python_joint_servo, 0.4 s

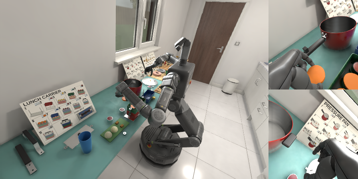R joints 95 46 -83 139 -121 96 -90, 377 -127 193, 0 0 -100, 100 0 0, 37, tips 15 11 124, 15 82 125, 6 43 74, -10 40 66, -21 39 59. L joints -23 65 42 114 102 -79 -9, 329 389 157, -16 -34 -93, -91 42 0, 34, tips 15 -12 124, 15 -75 125, 6 -45 62, -10 -42 56, -22 -42 51. Torso joints 259. Base. Camera -166 1096 764, 43 -74 -51, -83 -54 9
right.servo_j([1.651, 0.807, -1.446, 2.434, -2.113, 1.669, -1.570])
right.gripper.move(0.037)
right.move_thumb(0.015, 0.011, 0.124)
right.move_index(0.015, 0.082, 0.125)
right.move_middle(0.006, 0.043, 0.074)
right.move_ring(-0.010, 0.040, 0.066)
right.move_little(-0.021, 0.039, 0.059)
left.servo_j([-0.403, 1.126, 0.736, 1.998, 1.782, -1.373, -0.151])
left.gripper.move(0.034)
left.move_thumb(0.015, -0.012, 0.124)
left.move_index(0.015, -0.075, 0.125)
left.move_middle(0.006, -0.045, 0.062)
left.move_ring(-0.010, -0.042, 0.056)
left.move_little(-0.022, -0.042, 0.051)
torso.move(0.259)
base.move(0.000, 0.000, 0.000)

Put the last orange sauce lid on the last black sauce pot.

right.servo_j([1.651, 0.805, -1.446, 2.434, -2.114, 1.669, -1.570])
right.move_thumb(0.014, 0.011, 0.124)
right.move_middle(0.007, 0.043, 0.074)
left.servo_j([-0.442, 1.087, 0.786, 2.288, 1.828, -1.413, -0.037])
left.gripper.move(0.018)
left.move_thumb(0.016, -0.024, 0.123)
left.move_index(0.016, -0.064, 0.123)
left.move_middle(0.006, -0.044, 0.063)
left.move_little(-0.021, -0.042, 0.051)
